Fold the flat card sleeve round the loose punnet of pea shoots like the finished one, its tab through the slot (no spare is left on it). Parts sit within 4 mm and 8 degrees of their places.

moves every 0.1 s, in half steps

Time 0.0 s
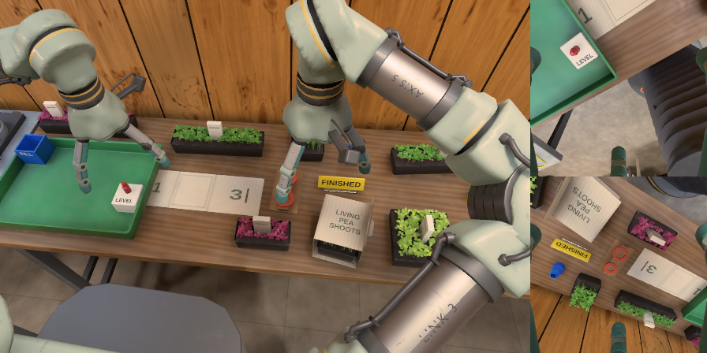C555 R514617341500600500401500516142t500418647i571541647m429541647e564582297 L427629356500600500599500484142t500582647i571459647m429459647e359582344

R499498498 L499498498
L499500503500508500500
L497502511500520500500
L496504520500532500500
L495506525500538500500
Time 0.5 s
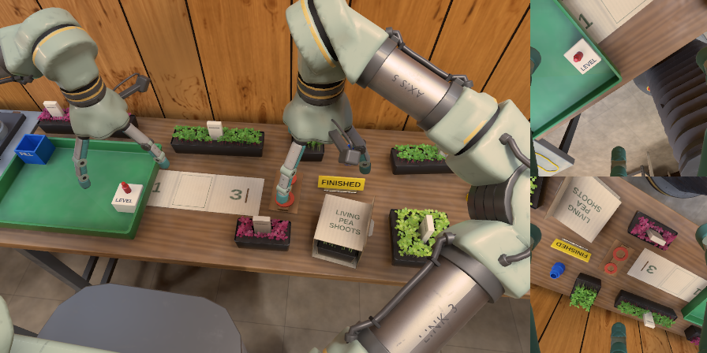C555 R514617341500600500401500516142t500418647i571541647m429541647e564582297 L427630358500600500596500473142t500582647i571459647m429459647e359582344

L494508529500542500500
L494508529500544500500
L495508531502546499500
L494508529502546499500
L494506529502546499500
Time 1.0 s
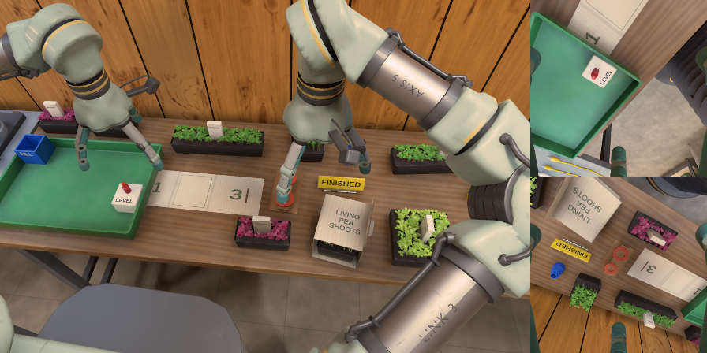C555 R514617341500600500401500516142t500418647i571541647m429541647e564582297 L426632365500600500583500444142t500582647i571459647m429459647e360582344

L494508529500546500500
L497506530500546500500
L496508528500544500500
L496506526502540499500
L496504522502534499500
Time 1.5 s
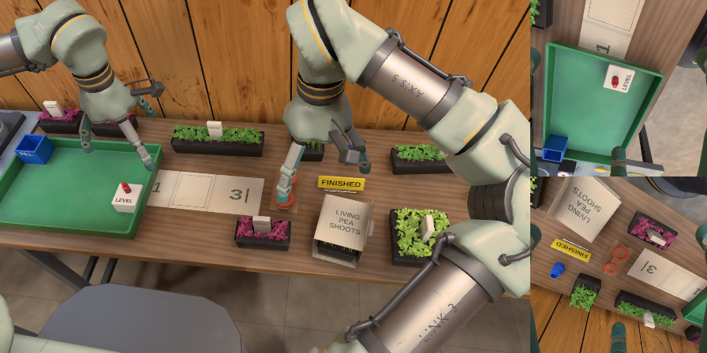C555 R514617341500600500401500516142t500418647i571541647m429541647e564582297 L426634371500600500562500422142t500582647i571459647m429459647e361581344

L496502514500524500500
L498500507500514500500
hold
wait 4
L499498496
L498496494
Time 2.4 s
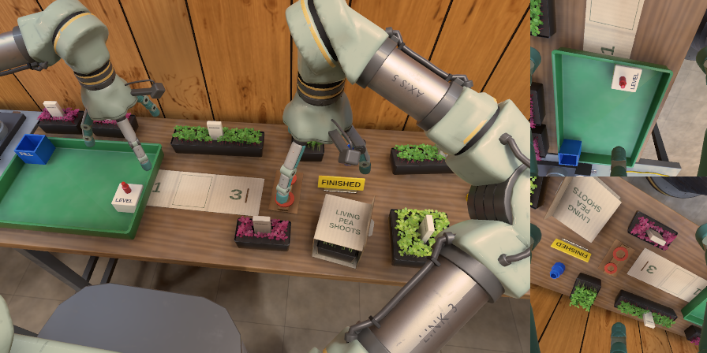C555 R514617341500600500401500516142t500418647i571541647m429541647e564582297 L426634373500600500555500417142t500582647i571459647m429459647e361581344

hold
hold
hold
R496498499 L497498499500498500500t500499500i499501500m501500500
R483508505500504500500 L497504503500492500500t500491500i492505500m508505500
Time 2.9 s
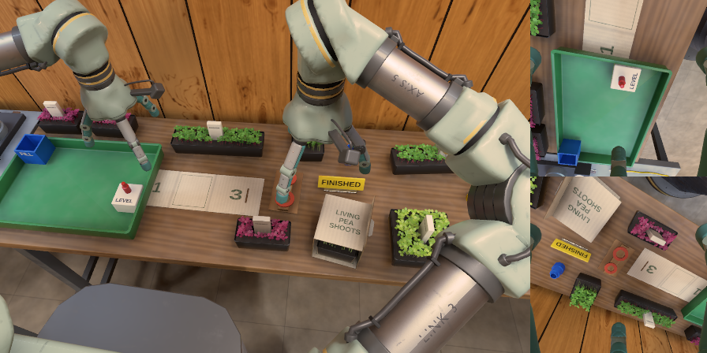C555 R514617341500600500401500516142t500418647i571541647m429541647e564582297 L426634372500600500556500417142t500582647i571459647m429459647e361581344

R465518515500508500500 L494512508500484500500t500488500i490506500m510506500
R447532525500514500500 L492520515500476500500t500489500i490506500m510506500
R433542533500518500500 L489526520500470500500t500492500i491505500m509505500
R422548539500522500500 L489532524500466500500t500494500i490505500m510506500
R417552542500522500500 L489536526500460500500t500495500i490505500m510506500
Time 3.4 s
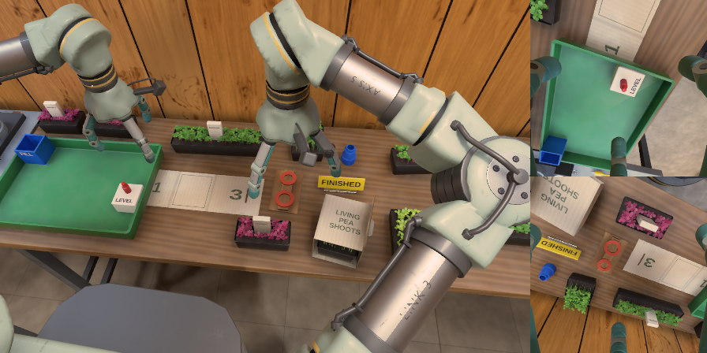C555 R502625347500600499404500527142t500418647i571541647m429541647e558586307 L424639376500600500570500429112t500566647i555468647m445469647e361584345

R417552542502522499500 L487538527502458499500t500495500i490505500m509505500
R417554542502522499500 L488542529502456499500t500493500i490506500m510506500
R416554541502522499500 L488544529502454499500t500492500i490506500m510506500
R416556541500524500500 L490548528500454500500t500492500i490506500m510506500
R419558542501524502500 L490550528500454500500t500492500i490506500m510506500
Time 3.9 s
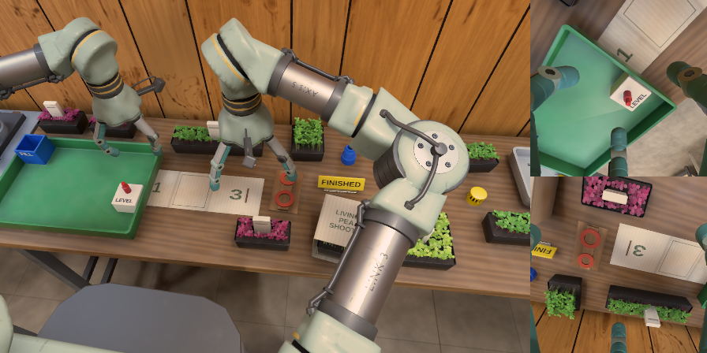C555 R485636357501600500409501542142t500418647i571541647m429541647e545594320 L422649383500600500589500454084t500556647i540476647m459477647e361591347

R421562541501522502500 L490554528500456500500t500492500i490506500m510506500
R424564538503522501500 L491554526500458500500t500491500i490506500m511506500
R426568538502520499500 L492554521500462500500t500490500i489506500m511506500
R431572534502520499500 L493552517502470499500t500488500i495503500m505503500
R437576532500520500500 L495546512502476499500t500488500i495503500m505503500
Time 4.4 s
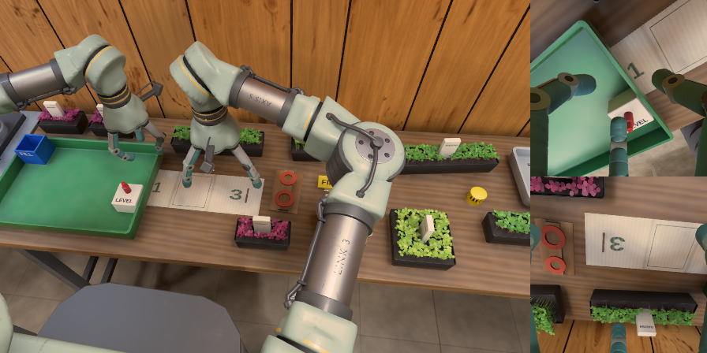C555 R470651365500600500417501555142t500418647i571541647m429541647e531604329 L420660388500600500598500480054t500541647i528484647m472484647e361599349

R449578524500516500500 L496542508502482499500t500487500e504540507
R464574518501512502500 L499536504500488500500t500496499i493504498m507504498e506538506
R480564508503508501500 L500528500500492500500t500486495i480512491m520511491e506528505
R490550503503506501500 L502522499t500496499i496503499m504502499e505520503
R497530499 L501512497t500487496i489506495m511506495
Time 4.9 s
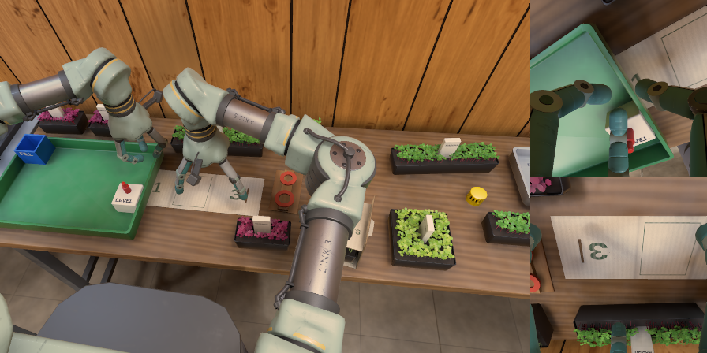C555 R464665368500600500421500562142t500418647i571541647m429541647e524614332 L420667389500600500599500487025t500526645i515491643m485491643e361605349

R499514498 Lt500503502i511494504m489494504
hold
Lt500506503
hold
hold
hold
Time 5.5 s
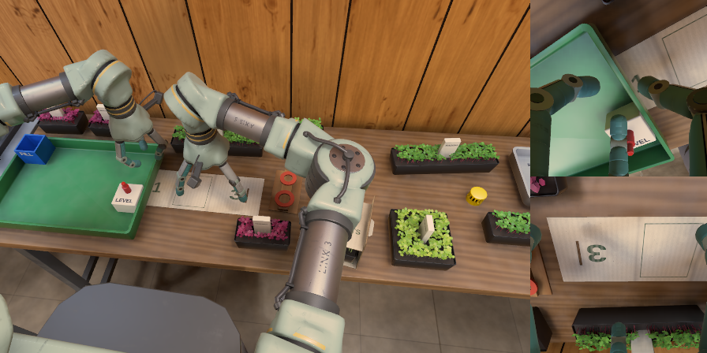C555 R464666369500600500421500562142t500418647i571541647m429541647e523616332 L420668389500600500599500487041t500529647i525486646m475486646e361606349

R501496497
R503494495 L503496497
hold
hold
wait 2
R501526497 L501512497t500491500i494504501m506504501
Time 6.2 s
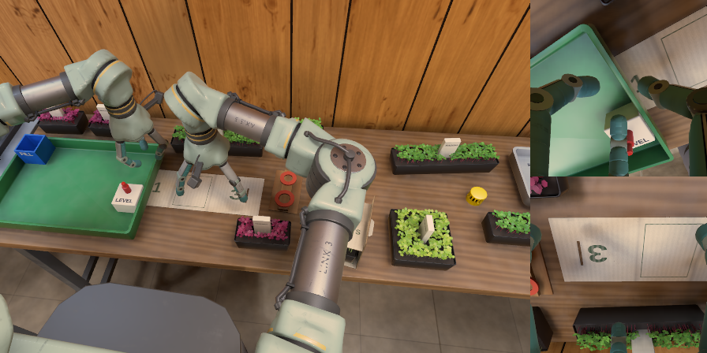C555 R464665368500600500421500562142t500418647i571541647m429541647e524616332 L420667389500600500599500487041t500529647i525486646m475486646e361605349

R499554496 L501528497t500496499i496502499m504502499
R499584496 L501546496t500485494i482510492m518510492
R499594498 L501554497t500495500i495502500m504502500
R499584498 L499552496t500498501i499501501
R501564497500500500500 L499542496t500502503i503498504m497498504
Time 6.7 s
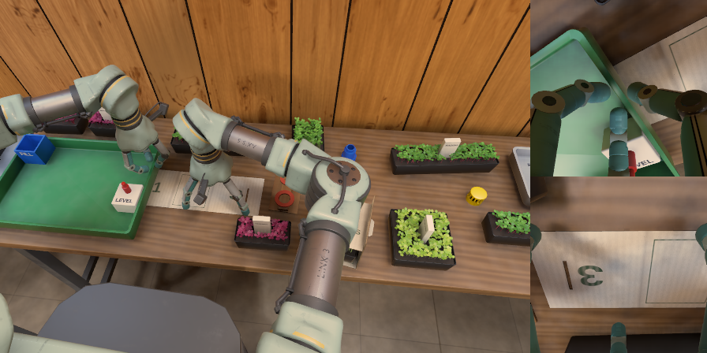C555 R464682368500600500421500562142t500418647i571541647m429541647e524626331 L420677389500600500599500487021t500519646i516491646m484490646e361611350

R501536496 L499524496t500494497i492505496m509505496
Lt500481490i476514485m524514485
L501500497t500496499i495503498m505503498
Lt500494498i491506495m508506495
Lt500509505i511495506m489495506
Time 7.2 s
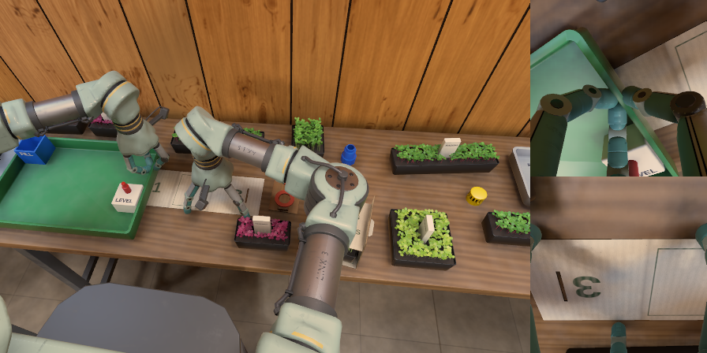C555 R464685368500600500421500562142t500418647i571541647m429541647e523629331 L419679389500600500599500487004t500512643i507494642m493495642e361613350

Lt500509504i512495506m488495506
Lt500507503i505499505m491496505
R501500497 Li499502501m497499501
Lt500499500i494503500
Li494504499
